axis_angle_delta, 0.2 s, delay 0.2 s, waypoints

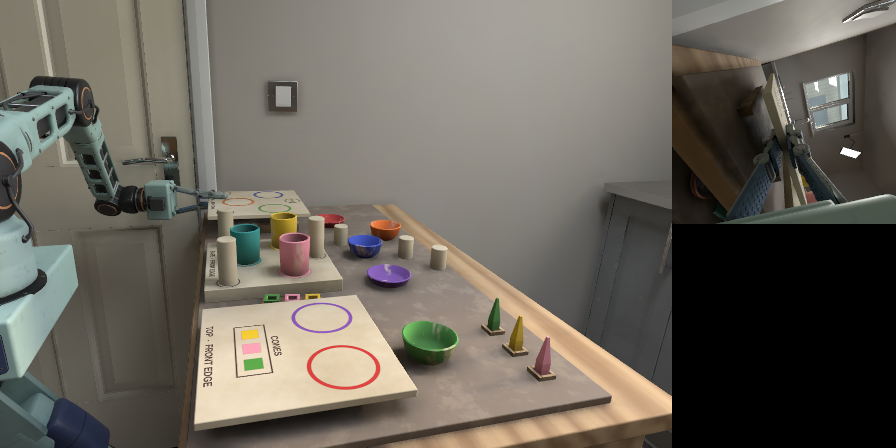R 356 530 70, 97 -23 0, 0 0 100, 10. Base. Camera 331 -643 366, 27 92 -30, 96 -28 2

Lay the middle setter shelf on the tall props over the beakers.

position: 0.3 -6.3 6.0; rotation: 0.18 -0.20 -0.96 0.5; gripper: 0.0
base: 0.0 -0.1 0.0
